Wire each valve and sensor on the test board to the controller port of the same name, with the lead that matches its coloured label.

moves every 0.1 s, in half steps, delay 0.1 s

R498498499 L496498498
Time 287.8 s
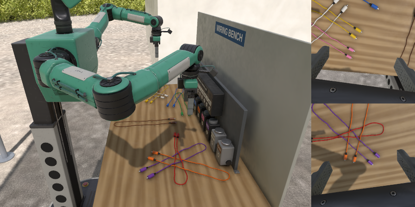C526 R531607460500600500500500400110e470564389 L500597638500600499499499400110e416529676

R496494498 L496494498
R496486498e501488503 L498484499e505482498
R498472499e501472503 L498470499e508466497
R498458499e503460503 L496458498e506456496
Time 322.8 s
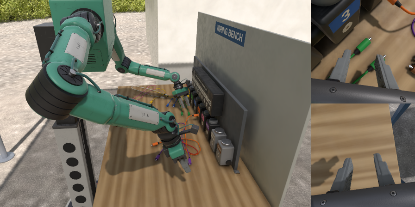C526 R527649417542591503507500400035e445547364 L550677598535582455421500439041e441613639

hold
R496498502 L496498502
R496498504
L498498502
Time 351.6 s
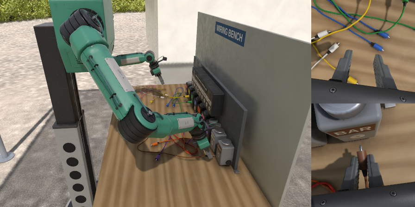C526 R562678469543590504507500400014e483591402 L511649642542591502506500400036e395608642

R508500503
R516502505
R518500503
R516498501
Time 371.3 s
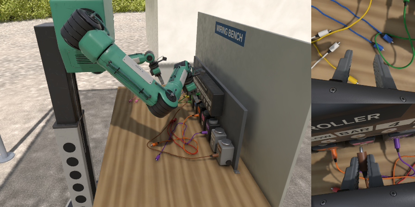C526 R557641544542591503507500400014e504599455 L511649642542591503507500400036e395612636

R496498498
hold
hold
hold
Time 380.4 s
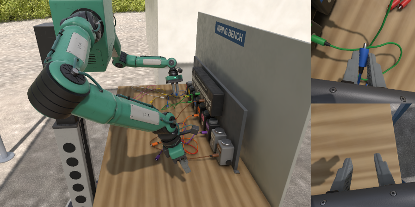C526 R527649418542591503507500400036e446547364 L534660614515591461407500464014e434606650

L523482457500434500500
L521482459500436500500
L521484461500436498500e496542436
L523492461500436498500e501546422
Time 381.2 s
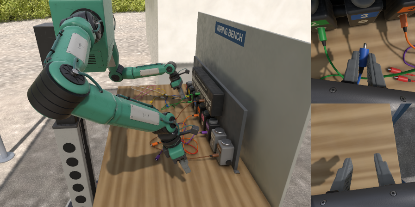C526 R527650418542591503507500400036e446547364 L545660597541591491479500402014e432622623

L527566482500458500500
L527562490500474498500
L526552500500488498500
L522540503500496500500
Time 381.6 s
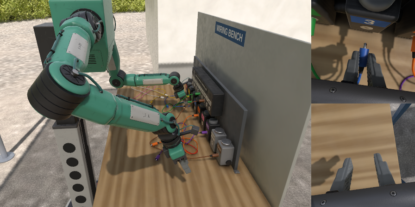C526 R527650417542591503507500400036e446547364 L551674593542591503507500400014e435627607

L512522505
hold
L498498500
hold
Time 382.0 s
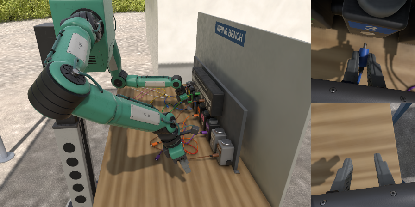C526 R527650418542591503507500400036e446547364 L554679594542591503508500400014e438627605

L500498502
L508494503500500498500
L516492503
L518494501500502498500
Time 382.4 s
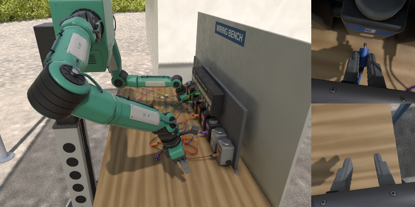C526 R527650418542591503507500400036e446547364 L555678594543590503507500400014e439627605

L514496503
L514498503
L518498503
L526494504
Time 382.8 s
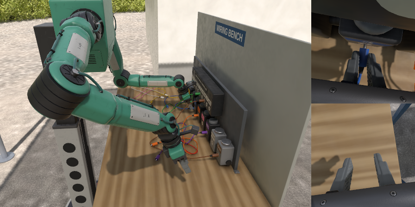C526 R527649418542591503507500400036e446547364 L558678594542591503507500400014e442626605

L538492505
L536492504
hold
L522492503
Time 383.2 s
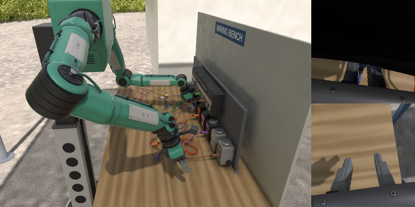C526 R526649418542591503507500400036e446547364 L560678594539592503506500400014e447625605

L514494503
L504496502
L496496500
L494498500
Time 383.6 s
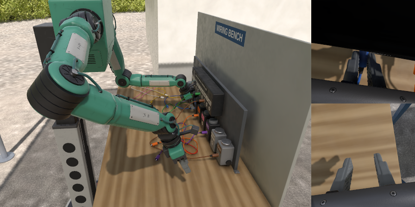C526 R527650418542591503507500400036e446547364 L560678594541591503506500400014e446626605

hold
hold
L496498500500500500522
hold
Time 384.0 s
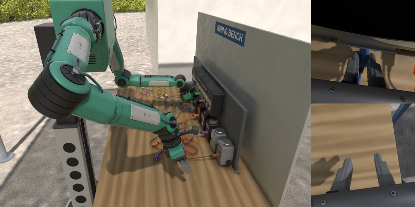C526 R527650418542591503507500400036e446547364 L560678594543590503507501400014e444626605

hold
L496498502
L488486501
L474466500
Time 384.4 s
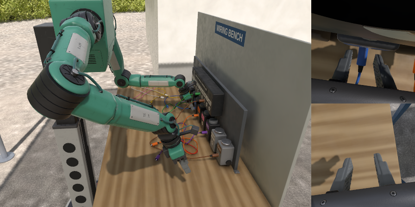C526 R527650417542591503507500400036e446547364 L559677594543590503507501400036e444626605

L462444499
L452424499
L456410497
L468402500
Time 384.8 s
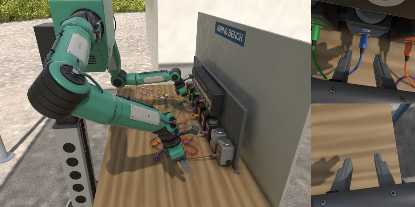C526 R527650418542591503507500400036e446547364 L551664594543590503507501400036e437627607

L478400501
L484398501
L484400507498506500500
L483406521498518500500
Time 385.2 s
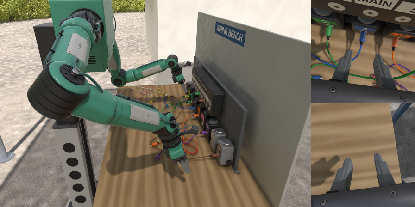C526 R527650418542591503507500400036e446547364 L546642593543590503506500400036e437626609

L477432539500534500500
L474480554500552500500
L466526562498560502500
L458548565498562502500
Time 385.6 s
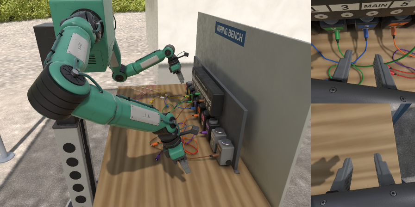C526 R527650418542591503507500400036e446547364 L542632602542590490476501403036e437622622

L452560563500564500500e439466576
L450564561500562500500e447464567
L450566561500562500500e458460563
L450566563500564500500e468458560
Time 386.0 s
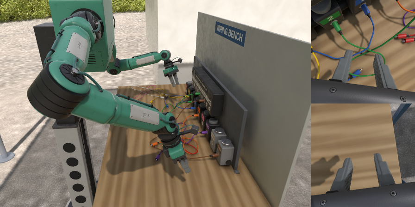C526 R526649418542591503507500400036e446547364 L531646615532591472434500425036e424615639

L450568561498562500500e481464549
L450570559500560500500e491470540
L454574553500554500500
L465576542500544500500
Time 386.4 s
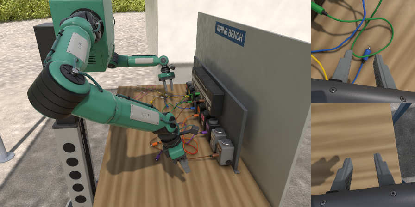C526 R527649418542591503507500400036e446547364 L521661628517590461408500461036e419607650

L476572528500530500500
L487558513
L494536502502504498500
L498514500
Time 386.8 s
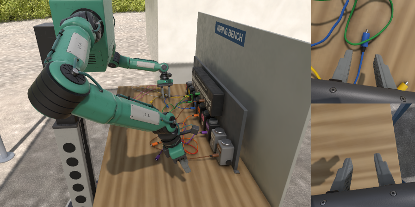C526 R527649418542591503507500400036e446547364 L517676633509590458402500478036e421606651

L498502500
hold
hold
L496520504500500502489
L493542508
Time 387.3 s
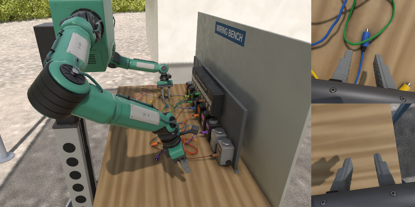C526 R527649418542591503507500400036e446547364 L517677633510591459402501479036e421607651

L493550508
L496542504
L501530492
L503518480
